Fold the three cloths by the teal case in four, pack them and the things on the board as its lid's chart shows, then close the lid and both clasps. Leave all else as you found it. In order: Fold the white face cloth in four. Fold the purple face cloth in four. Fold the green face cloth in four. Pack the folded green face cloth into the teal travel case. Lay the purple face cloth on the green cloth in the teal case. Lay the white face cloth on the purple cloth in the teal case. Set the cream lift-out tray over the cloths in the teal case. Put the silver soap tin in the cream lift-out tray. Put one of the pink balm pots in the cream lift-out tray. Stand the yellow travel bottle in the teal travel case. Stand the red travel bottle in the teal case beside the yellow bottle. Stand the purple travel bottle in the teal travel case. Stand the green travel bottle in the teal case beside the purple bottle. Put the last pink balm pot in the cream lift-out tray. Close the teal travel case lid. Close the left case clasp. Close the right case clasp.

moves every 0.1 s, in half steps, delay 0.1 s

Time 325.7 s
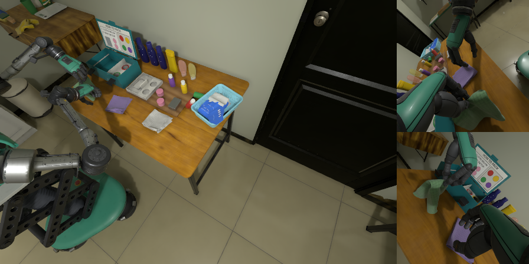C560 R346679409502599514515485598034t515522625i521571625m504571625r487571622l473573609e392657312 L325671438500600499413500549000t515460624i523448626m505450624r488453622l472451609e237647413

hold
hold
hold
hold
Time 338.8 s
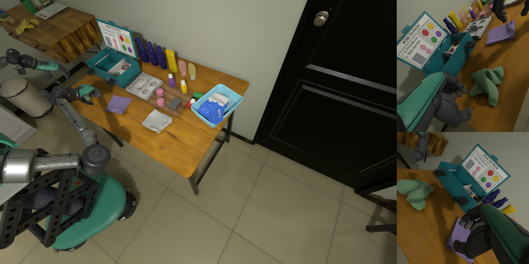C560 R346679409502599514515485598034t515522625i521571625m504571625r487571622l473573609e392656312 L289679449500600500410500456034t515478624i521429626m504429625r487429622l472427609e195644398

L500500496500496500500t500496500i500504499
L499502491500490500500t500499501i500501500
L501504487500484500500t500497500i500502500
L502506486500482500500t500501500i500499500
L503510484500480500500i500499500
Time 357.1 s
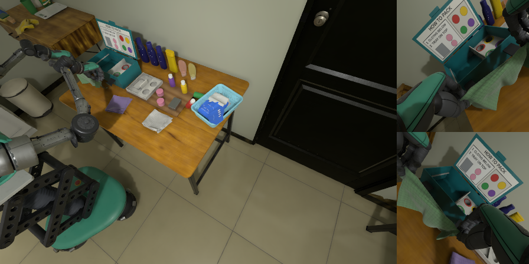C560 R344676442502600505528494596000t514540624i521552626m504550625r488547622l472549609e374650344 L303674468504600503434505425000t516459624i522448626m503453625r488453622l473451610e216650407

R475518457512500497500 L477518458510500491500
R479520458514500497500 L477518458511500489500
R479522458515500495500 L477520458513502490500
R479522458518500494500 L477522458514502488500
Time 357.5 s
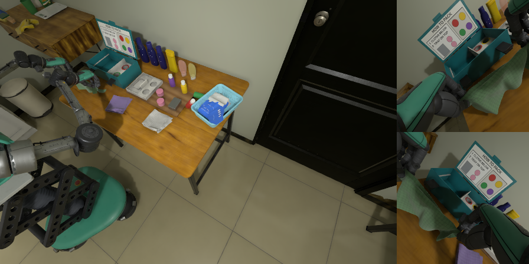C560 R339680434505599515528484595000t514540624i521552626m504550625r488547622l472549609e378656336 L298678459511599512435516426000t516459624i522448626m503453625r488453622l473451610e203651400

R479526458518500494500 L479526458514500487500
R480528461518500494500 L478526460514500487500
R479530463518500494500 L480528461514500487500
R481532464519500495500 L481532462514500487500
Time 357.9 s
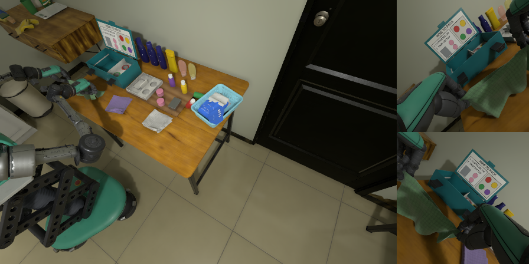C560 R335685426509596528527470592000t514540624i521552626m504550625r488547622l472549609e379662327 L294683452520596522437530429000t516459624i522448626m503453625r488453622l473451610e191649391

R483532464520498493500e506520459 L483534463514502487500
R483534464520500493500e504518460 L483534464514502487500e468502454
R482536466519500495500 L482536466515500485500e476516444
R481536468519500495500 L484536467515500485500e483532432
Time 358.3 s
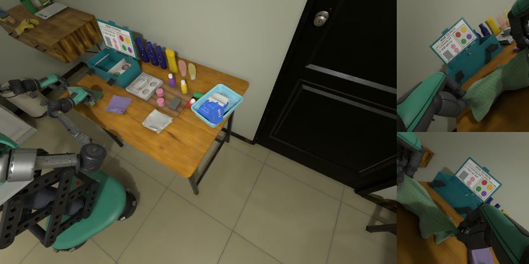C560 R331691419513590542525456586000t514540624i521552626m505549624r488547622l472549609e380666318 L290690445529590532440543433000t516459624i522448626m503453625r488453622l473451610e183648382

R483538469518500494500 L482538466514500487500e491546420
R483536469516500494500 L484536467514500488500e498548412
R487530475512500497500 L486530472510500491500e504540424
R491518481510500498500 L489520480509500495500
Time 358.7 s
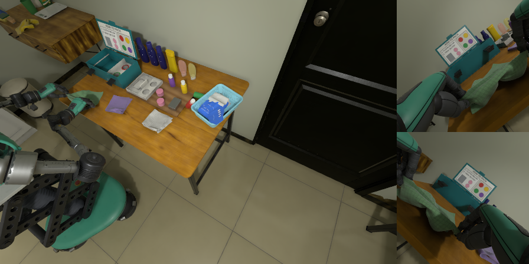C560 R327699413516584552523445580000t514540624i521552626m505549624r488547622l472549609e379671311 L287697438537583541445555437000t516459624i522448626m503453625r488453622l473451610e181656366

R496512490 L493512491
hold
R500500500 L500500500
hold
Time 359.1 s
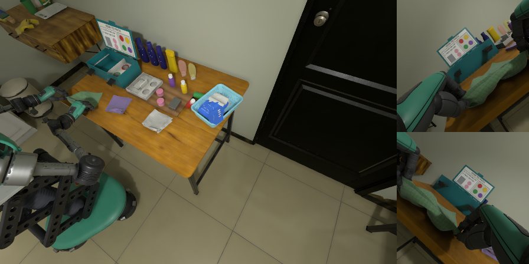C560 R327700411516582555523443579000t514540624i521552626m505549624r488547622l472549609e378672308 L286699437539582543446558439000t516459624i522448626m503453625r488453622l473451610e182659358

hold
hold
R500498500t505529485i498482492m500494497r499502500l500502500 L500498500t503470484i497519491m501507495r500498500l499499500
R500496500t503513493i500496497m500504499r499510501l499507501 L500496500t501487493i498505497m501495498r499490501l498492501
R499494497t501492499i499511500m500511500r500515500l499518501 L498494499t500508499i499489499m500486500r500484501l499484501
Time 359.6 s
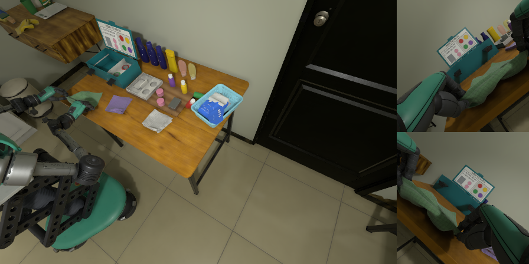C560 R327700411516582555523443579000t515541624i523552626m504550624r487548622l472550609e378672308 L286699436538582543446558439000t515459624i521448626m503453625r488452621l472450610e182659358

R499494497t500484501i499516501m500516501r500516500l500520500 L499494497t500516501i500485499m500480502r500482501l500483500
R499496497t500481502i498516499m500516501r501510499l501513499 L499494497t500519502i500484499m501482501r501490499
R500496500t500489501i499509499m500509501r500508500l501506499 Lt500512501i500491500m501490500r500493499l501494499
R500496500t500497500i499502499r500505500 Lt500504500m501497499l501496499
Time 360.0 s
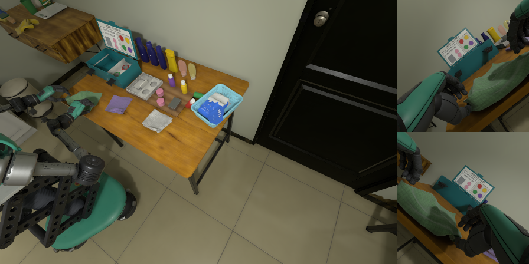C560 R326699411516582555523443579026t515526624i521568625m504567625r488565621l472569609e378672308 L286698436538582543446558439027t515474624i521432625m504432625r488434622l472432610e181659358

L500498500i500501500m500501500
hold
Lt500499500
R499498497 L499498497
R499486493 L496486494
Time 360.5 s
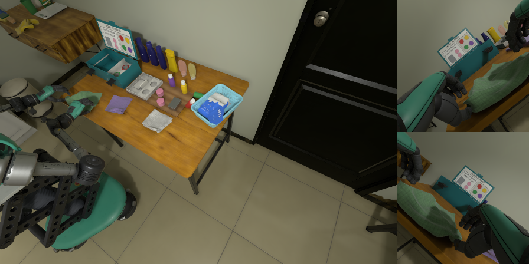C560 R326699411516582555523443579028t515525624i521568625m504569625r487569622l472570609e378672308 L286698436538582543446558439029t515475624i521432625m504432625r487431622l473429609e181658359

R497474486 L491472490
R498462484497498501500 L489462491497500503500
R499458487493498501500 L490458493493502506500
R504458495485498505500 L494460499489502511500
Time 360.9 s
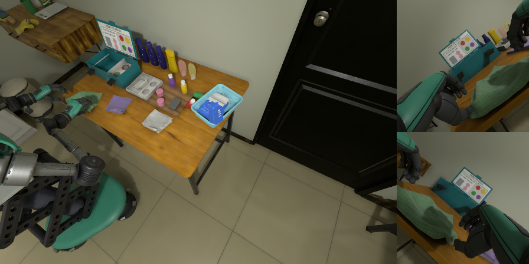C560 R326694408516582554522443579028t515525624i521568625m504569625r487569622l472570609e379671307 L284693435538582542446557438028t515475624i521432625m504432625r487431621l473429609e178654359

R507464503478498506500 L496466505485504515500
R509466508475498507500e511480535 L498468510481504518500
R512468514473498506500 L500470511481504520500
R515470517473498506500 L503472514481504520500
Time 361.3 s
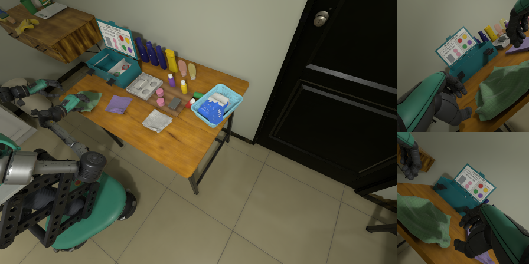C560 R327686408511591541523458588028t515525624i521568625m504569625r487569622l472570609e382667313 L282685435529591531438542434028t515475624i521432625m504432625r487431621l473429609e175632378

R515474521475498507500 L506474518481504520500
R519478528475498507500 L508478523481504518500
R522480535475498507500 L509482530481504518500
R526484541475498507500 L511486535481504520500
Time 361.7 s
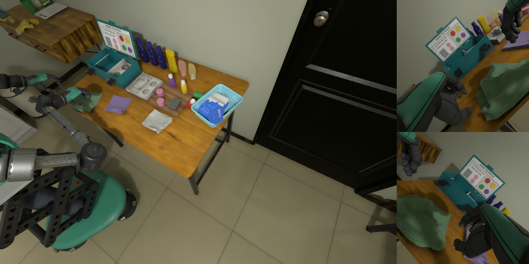C560 R330682412507596526523473594028t515525624i521568625m504569625r487569622l472570609e382664319 L283681438518596519432527432028t515475624i521432625m504432625r487431621l473429609e180613390

R526486546475498507500 L517488537481504518500
R525490543480498507500 L518492534485504515500
R520494535485498505500 L514496528489502511500
R510498517 L508496517
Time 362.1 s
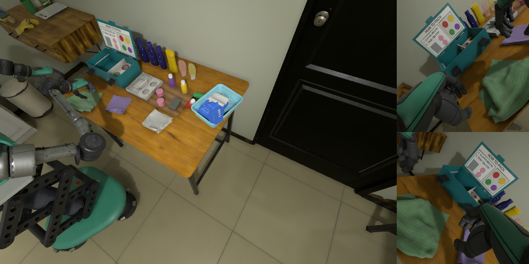C560 R336680421502600507522492597028t515525624i521568625m504569625r487569622l472570609e380659330 L286679445505600505427507432028t515475624i521432625m504432625r487431621l473429609e200586402

R502498505
hold
hold
R499504508500504500500i500501500 L497498501500502500500t500498500i500502500m500502500r500502500l500502500
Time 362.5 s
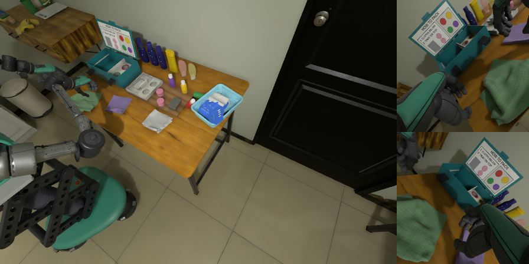C560 R336679422501600506522494597028t515525624i521568625m504569625r487569622l472570609e380659331 L286679447504600504427506432028t515475624i521432625m504432625r487431622l473429609e201585402

R497508518497508501500i501500500m500499500 L497498503499504502500t500497500i500501500m500501500
R493514527497514501500 L493498506499506502500t501489498i500505499m500503499l500502500
R491518535497518501500i500499500 L491498507499508502500t500499500i500499500m500501500
R491524537497518501500e471494533 L489496506497508501500t500493498i500504499m500503499e516474494
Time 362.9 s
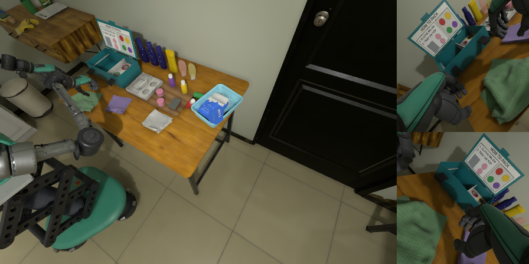C560 R336681426501600504527496596028t515525624i521569625m504568625r487569622l472570609e377659334 L286679447503600503425505433022t515471624i521434625m504433625r487433621l473431609e202583402

R491524535497518501500 L489494506497508501500t499505501i500499501m500500501e522470494
R493528532497518501500 L491494507499508502500t500498500i500501500m500500501e527466494
R494528530497520501500 L491496507501508503500t500505502i500499501e521476496
R494530530497520501500 L492496509501508503500t500503501e483514499
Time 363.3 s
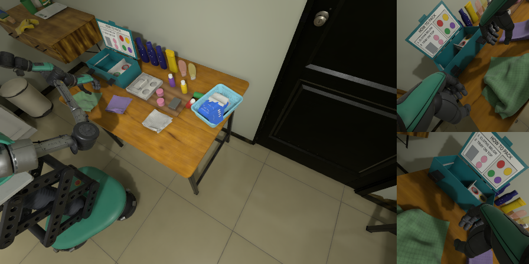C560 R334686433500600501540498592028t515525624i521568625m504568625r487569622l472570609e370658340 L284678449503600502422503438020t515469624i521435625m504435625r488433621l473431609e206577401

R495532528497520501500 L490496509499508502500e445554501
R493534527498518499500 L488496508497508503500e448554500
R494536525500518500500 L487496505497510503500e470532498
R498540519500516500500 L491496505499510502500
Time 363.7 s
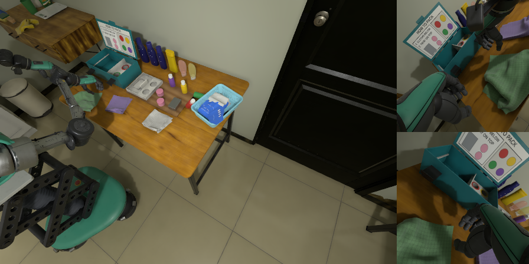C560 R333693439500600499552501585028t515525624i521568625m504568625r487569622l472570609e363658345 L281677450501600501418502443022t515472625i521434626m504434626r488433621l473431609e200583401

R502540510499512502500 L493496506499508502500
R498536504500508500500 L493498506499506502500
R499526502 L494496504500506500500
R498514499
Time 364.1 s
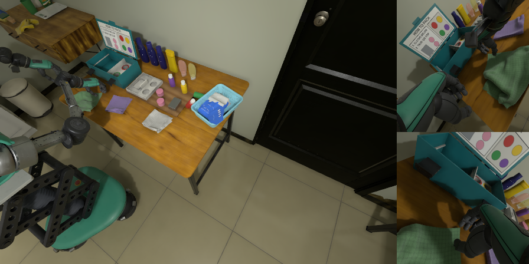C560 R333701442499600499560502580028t515525624i521568625m504568625r487569622l472570609e358658347 L280676452500600500415500448023t515472625i521434626m504435626r488433621l473431609e197587401

hold
hold
L500500500
hold
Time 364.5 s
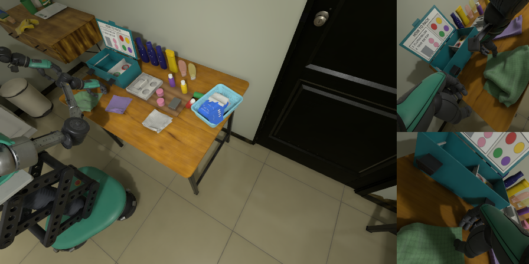C560 R332703442500600499560501580028t515525624i521568625m504568625r487569622l472570609e357659346 L279676452500600500414500449023t515472625i521434626m504435626r488433621l473431609e196588400

R500500500
R500502500
R500506500
R500506500
R501508498t500501500
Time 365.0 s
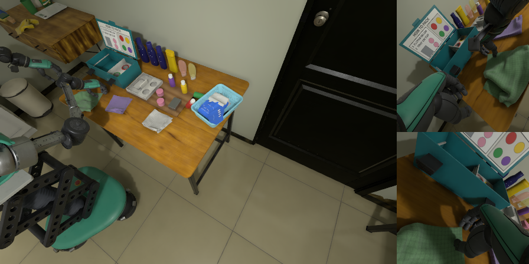C560 R332704442500600499560501580028t515525624i521568625m504568625r487569622l472570609e357659346 L279676452500600500414500449023t515472625i521434626m504435626r488433621l473431609e196588400

hold
Rt501502500i500499500m500499500r500495500l500495500
Rt501507499i500497499m500498499r500494500l500494500
R503506499500500500500t501508498i500496499
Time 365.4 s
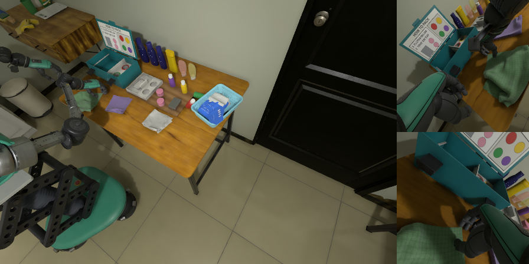C560 R332704442499600499560501580027t515526624i521567625m504567625r487566622l472568609e357659346 L279676452500600501414500449023t515472625i521434626m504435626r488433621l473431609e196588400

Rt501507499r500497500
R502506501t500502500i500499500m500499500
Rt500505499i500498500m500498500l500499500
R501506498497500501500t502516495i500492498m500495499r500499500
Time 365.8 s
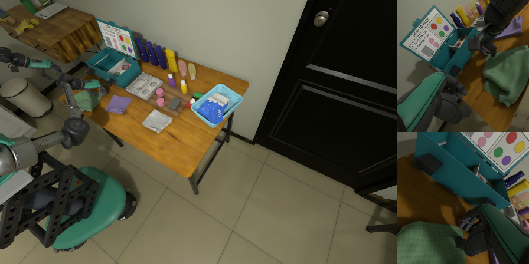C560 R332704442499600499560501580017t515532623i521564624m504565624r487562622l472564609e357659346 L279676452500600501414500449023t515472625i521434626m504435626r488433621l473431609e196588400

Rt503527488i499485495m500491497r500498500l500498500
R501504498497500501500t503524489i499485495m500492497l500498500
R498504499t502515493m500494499r500497500l500497500
Rt502510496i500490497m500496500r500497500l500497500
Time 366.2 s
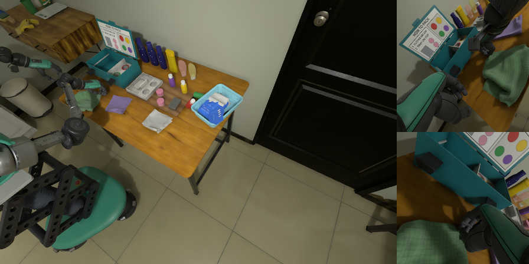C560 R332704442498600498560503580000t516551616i520556622m504557622r487560622l472562609e357659346 L279676452500600500414500449023t515472625i521434626m504435626r488433621l473431609e196588400

R500504500t503510496i500488497m500496500r500497500l500497500
Rt499483508i501507503m500505503r500499500
R500500500t499488508i500502502m500500503r500495500l500495500
Rt500491506i500500502m500499502r500495500l500495500
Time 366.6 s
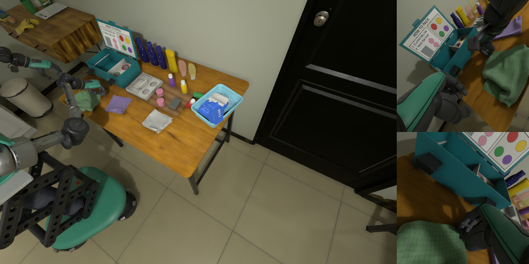C560 R332704442498600498560502580000t515545620i521556624m504557624r487557622l472559609e357659346 L279676452500600501414500449023t515472625i521434626m504435626r488433621l473431609e196588400

Rt500500502m500497501r500494500l501494500
Rt500504501i500496500m500495500r500494500l501494500
Ri500494500m500495500r500494500l501495500
R500506500t501505500i500494500m500495500
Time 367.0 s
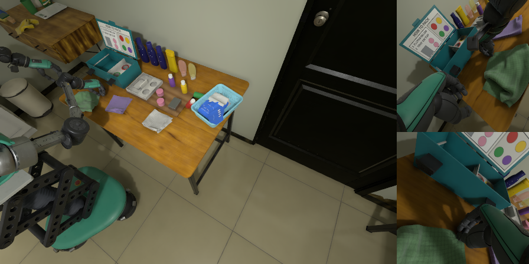C560 R332704442498600498560503580000t514542625i521555626m504553626r487550622l472551609e357659346 L279676452500600501414500449023t515472625i521434626m504435626r488433621l473431609e196588400

Rt501505499i500494499m500494500l500498500
Rt501507498m500498499
Rt503523491i499486494m500493496
Rt505536483i498480491m501490494
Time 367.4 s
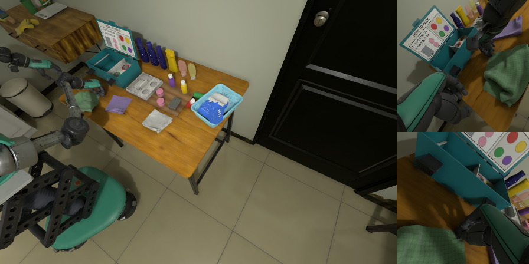C560 R332703442498600498560503580000t514542625i521551626m504550626r487547622l472549609e357659347 L279676452500600501414500449023t515472625i521434626m504435626r488433621l473431609e196588400

Rt506539480i498478490m501488494
Ri497479490m502489494
hold
hold
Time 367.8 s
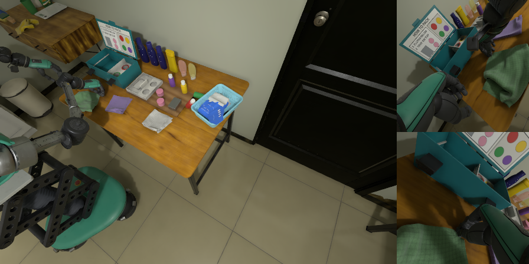C560 R332704442498600498560503580000t514548624i522551626m504549625r487547622l472549609e357659347 L279676452500600501414500449023t515472625i521434626m504435626r488433621l473431609e196588400

hold
Rm503490495
hold
R501500498500498500500
R500494496500494500500
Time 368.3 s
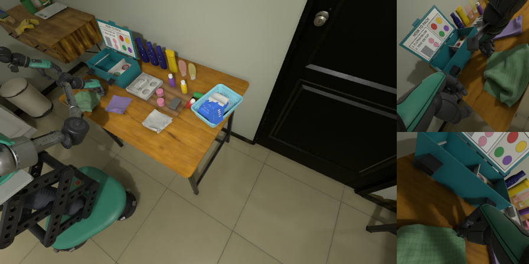C560 R332704442498600498560502580000t513550623i522550626m502548625r487547622l472549609e357659347 L279676452500600500414500449023t515472625i521434626m504435626r488433621l473431609e196588400

R502484494503490499500
R503474493503486499500
R507474490503484499500
R507476490503482499500
